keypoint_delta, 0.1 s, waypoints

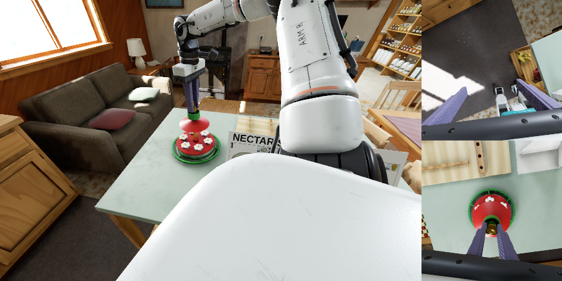R -71 307 575, 0 100 0, -48 0 -88, 26. L -431 117 -56, 0 100 0, 47 0 88, 128. Base. Head -62 40. Camera 526, 0 64 77, 100 0 0

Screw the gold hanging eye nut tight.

R500501500505500510495500490 L500500500 B500500500 E500500
